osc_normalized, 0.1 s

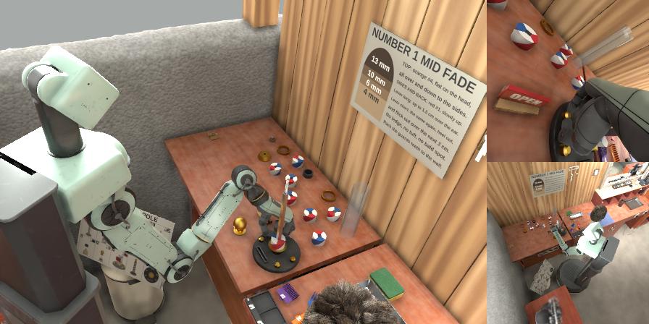R 514 -268 776, -27 -16 -95, 52 -85 0, 3, tips 22 39 128, 24 69 131, 8 53 76, -14 51 67. Base. Camera -323 -575 1836, 68 37 -64, 51 -86 5

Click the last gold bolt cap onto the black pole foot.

[0.000, -0.001, -0.016, 0.000, 0.000, 0.000, 1.00, 0.000, 0.000, 0.000, 0.000, 0.000, 0.000, 0.000, 0.000, 0.000, 0.000, 0.000, 0.000, 0.000, 0.000, 0.000]
